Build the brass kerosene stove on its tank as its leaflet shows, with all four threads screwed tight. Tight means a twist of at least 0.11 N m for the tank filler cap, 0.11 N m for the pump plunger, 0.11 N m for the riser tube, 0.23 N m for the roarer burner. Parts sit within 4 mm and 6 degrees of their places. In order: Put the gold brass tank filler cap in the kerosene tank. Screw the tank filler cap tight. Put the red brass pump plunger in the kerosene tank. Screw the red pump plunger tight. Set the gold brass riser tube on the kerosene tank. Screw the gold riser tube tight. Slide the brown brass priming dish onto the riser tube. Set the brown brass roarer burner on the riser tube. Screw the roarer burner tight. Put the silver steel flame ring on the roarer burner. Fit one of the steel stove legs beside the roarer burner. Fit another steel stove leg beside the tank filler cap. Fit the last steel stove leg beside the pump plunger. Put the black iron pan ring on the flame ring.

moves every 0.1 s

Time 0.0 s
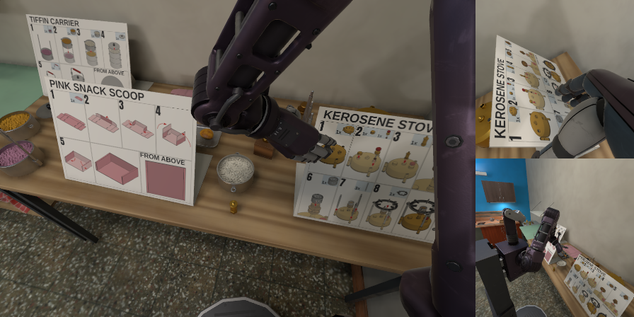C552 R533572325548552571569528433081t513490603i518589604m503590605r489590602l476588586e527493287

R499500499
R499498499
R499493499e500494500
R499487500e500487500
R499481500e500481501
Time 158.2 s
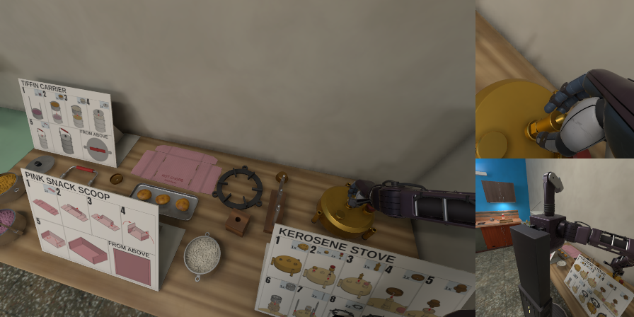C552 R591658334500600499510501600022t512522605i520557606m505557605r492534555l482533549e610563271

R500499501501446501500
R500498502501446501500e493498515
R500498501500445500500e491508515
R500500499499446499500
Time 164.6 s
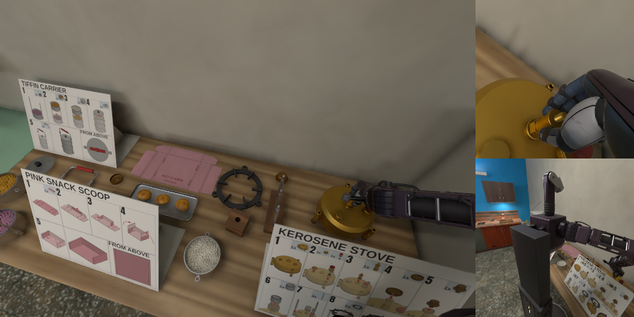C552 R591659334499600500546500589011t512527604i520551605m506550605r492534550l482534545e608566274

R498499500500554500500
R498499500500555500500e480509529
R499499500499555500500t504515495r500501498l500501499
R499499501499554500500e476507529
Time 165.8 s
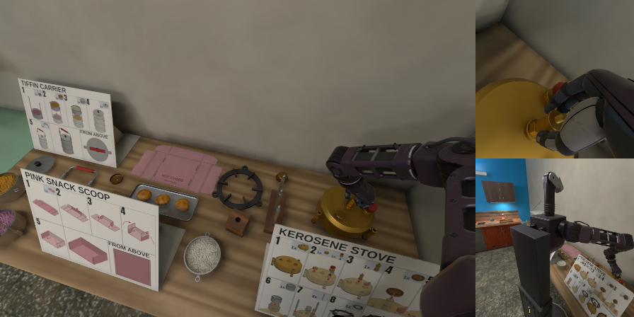C552 R592658333500600500597500475021t513522605i520556605m506556605r492534549l482535543e590567296

R499499499500447500500m500502500r500499505l501498505e524493478
R498500498501446501500e530501466
R498500498501446501500r500500502l500500503e531505460
R500499499501446500500r500500502
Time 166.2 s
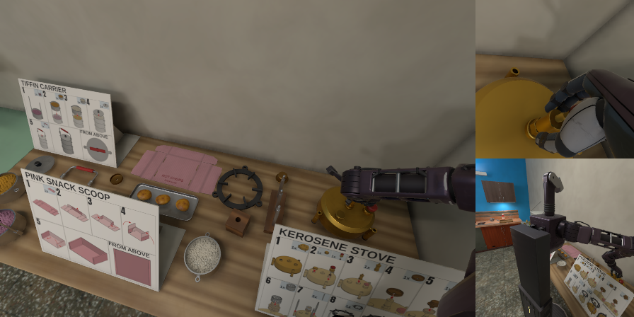C552 R591658333499600500587501549024t513521605i520557605m506558605r492533553l482533548e601567285

R500499500501445500500l500500502
R499499500501446500500r500500502e519496467
R499499500500446500500
R500499499500446500500
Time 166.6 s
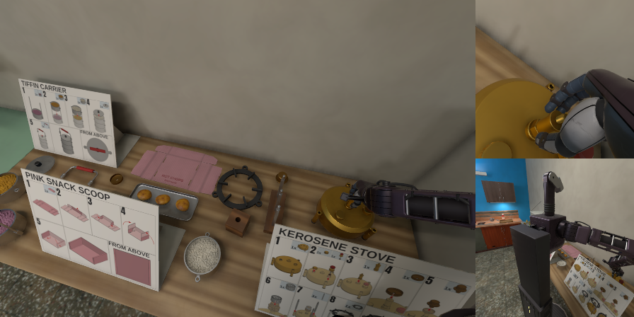C552 R591659334500600499529501596024t513521605i520557605m506558605r492534555l482533550e609565273

R500499500501446501500
R500499500501446501500
R500499501501445501500e494499513
R500498502500445501500
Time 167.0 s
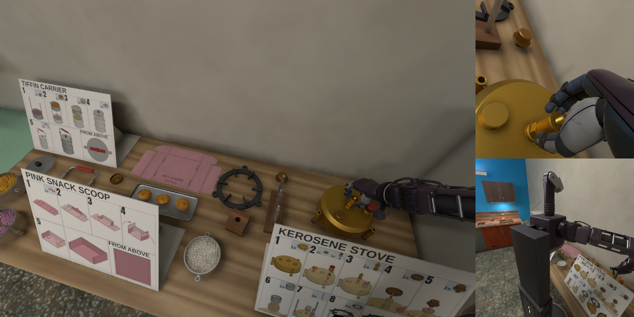C552 R591658334499600501453499588024t513521605i520557605m506558605r492534555l482533550e609563274

R500500498498446500500e487515519
R500499499499448500500t500505500i500496500m500495500
R500500499500461500500
R499499501500475500500t500505500i500496500m500495500
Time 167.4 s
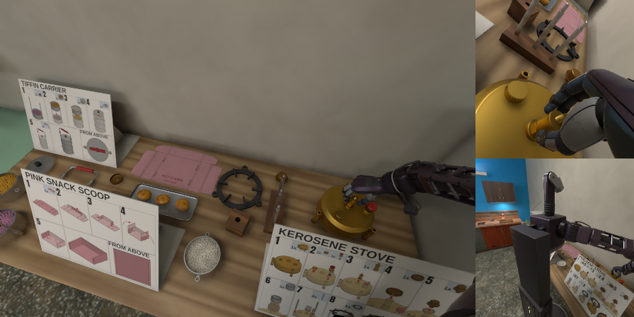C552 R591658333500600499407500538018t513524605i520554605m506554605r492534555l482533550e603568282

R498499500500488500500t500505500i500496500m500495500
Rt500505500i500496500
Rt500503499i500499500m500499499
Rt500509497i500498499m500497498r500500499l500500499
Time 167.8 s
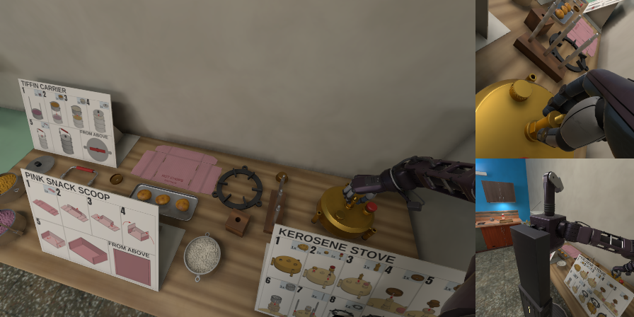C552 R591658333500600499404500527013t513526605i520551605m506552605r492534555l482533550e601570284

R499499500500501500500t501514495i499496498m499494497r500500497l500500498
R499499500500507500500t501515495i499495498m499493497
R498499500500516500500t501513496l501500498
R498499500500532499500t501510497i499496499m500495498r500500498l501500498
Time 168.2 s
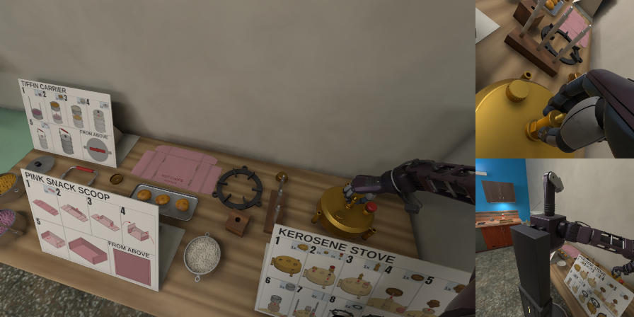C552 R591659334500600499409500542011t513527604i520551605m505551605r492534552l482533548e602569282

R499499500500546499500r500500498
R499499500501553500500t501512496r500500498l500500498
R499499500501554500500t501513496i499495499m500494498r500500498l500500498
R499499500501554500500t501515495i499495498r500500498
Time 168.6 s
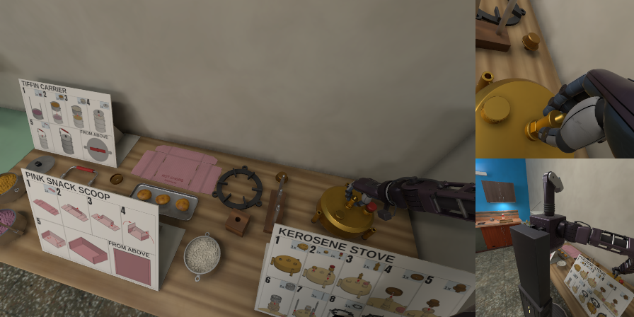C552 R591659334499600500462500592011t512527604i520551605m505551605r492533550l482533545e609563273

R498499501500554500500i499494498m500493497r500500498l500500498e503500493
R499499500500554500500r500501498l500501498
R500499499499554499500i500496499
R499499500500553499500t503515495i499495498
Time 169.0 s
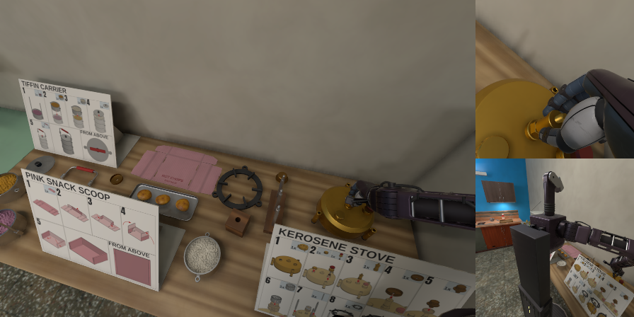C552 R591659333499600500537500593011t512527604i520551605m506551605r492534548l482534543e609565272

R499499500500554499500e486509524
R499499500500555500500r499501499l500501499
R500499500499554499500
R500500499499555499500e476509531
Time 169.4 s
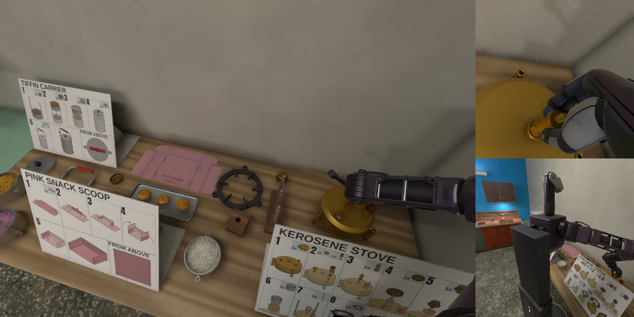C552 R591658333499600501591501541010t509528604i520551605m506551605r491535547l482535543e603569282

R500500499499554499500t507514495m499491496r500501500e474505532
R499500500499554499500e471499533
R499499501500552500500t507510497m499496498e471497532
R499499503500540499500t502503500i500498500m500502501e476497524
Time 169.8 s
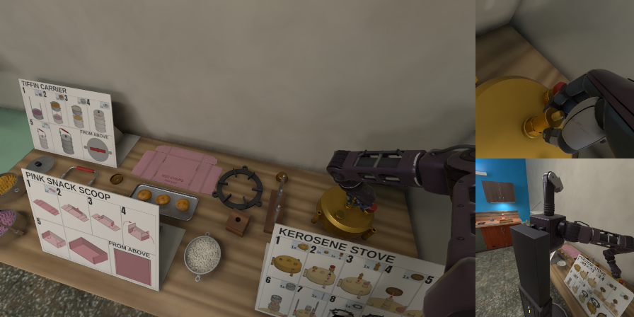C552 R592659333500600501595501468006t508530603i520552605m505546603r492536547l482535542e592569295

R499499503500526499500t500498501i500501500m501506502r500499500
R500499503500513500500t501495501i500503500m501507502e492499507
Rt501494500i500504500m501507501
Rt501496500i500503500
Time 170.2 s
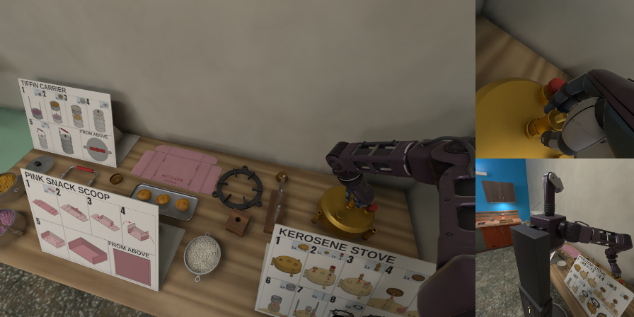C552 R591658333500600500588500453018t508525604i520555605m506554605r492535547l482535542e587569298

R499499499t501497500i500501500
R499499499500498500500t502498500m500502500r500498502l500499502
R499499499500492500500t503498500i500501500r500499505l501498503
R499500499500484500500t503499500m499501500l500498505
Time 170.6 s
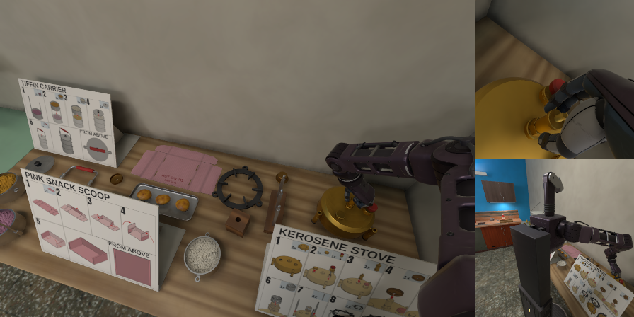C552 R591658333500600500592500460022t510522604i520556605m506557605r492533550l482533545e588568298

R500500499501472500500r500500503l500499503
R500499499501462500500r500501503
R499499499500456500500r500501503l500500501
R498499499500455500500t501500500e523498476
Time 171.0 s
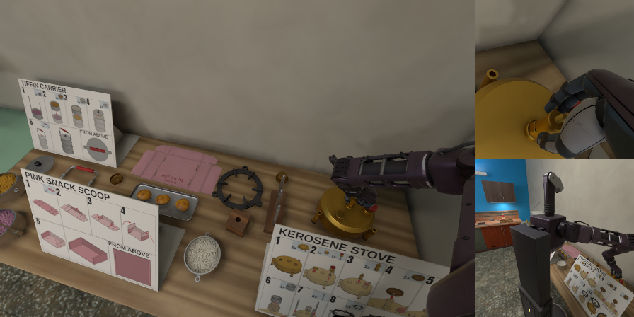C552 R591658334500600500599500513022t512522604i520557605m505557605r492534554l482533547e594566294

R498500499500455500500r500500502l500500501e526504469
R500499499501458500500t501504500i500496500m500496500l501500502
R500499499501466500500e518500475
R499499499501477500500i500495500m500496500
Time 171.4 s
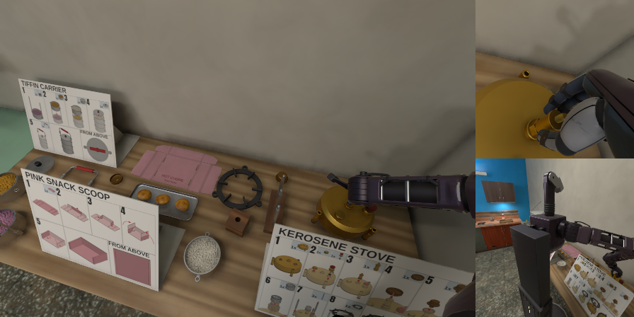C552 R591658334500600500578500562016t513525604i520554605m505553605r492534556l482533549e602566283

R499500499500489500500t500503500i500495500m500496500l500500501
R499500500500498501500i500495500m500496500
R499499500500506501500t500503500i499500500m500501500
R499499499500511500500t500506499i499496499m500497499
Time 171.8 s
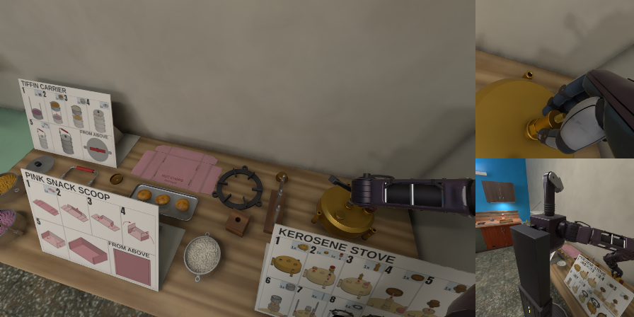C552 R591658333499600500578501563014t513526604i520552606m505552605r492534556l482533550e604566281

R499500499500515499500t502520493i498490496m500491496r500500498l500500498
R499500500500518500500t504531484i497482492m499483491
R499500500500520500500t506533482i497481492m499483491r500500497l501500498
R500499500500520500500t507533482i496481492m500483491l501501498
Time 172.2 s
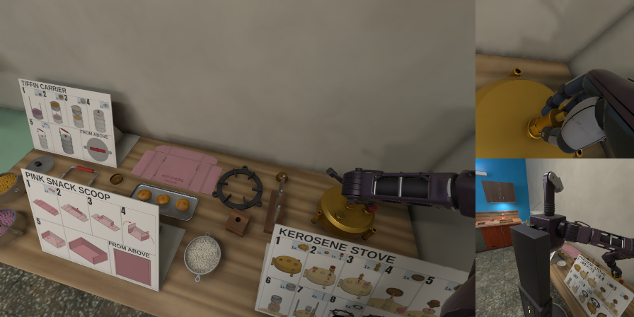C552 R591659333499600500591501541005t511530603i524548605m502547603r492534553l483533548e601568284

R500499500500520500500m502486493r500500498
R501499501500520499500t506529484i492487494r500500498l500500498
R501498502500520499500t505523488i492489495m502494497r500500498l500500498e491501511
R502498502500519499500t505518492i492491496m502499499r500500498
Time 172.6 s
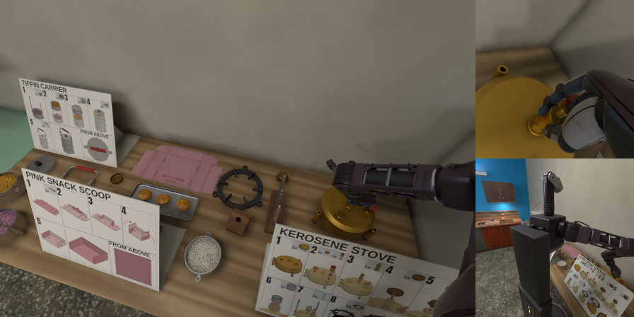C552 R591659333499600500599501515000t509533602i525549605m503542601r492534551l482533545e598570288

R503498501500520500500t505513495i493492497m502501500r500500498l500500498
R504499501500520500500t505510497i494491497m502500500r500500498e491500510
R504499501500520499500t504508497i495490497m502501501r500500498l500501498e490498511
R502499502500519499500t504509497m501503502r500501498e489497512
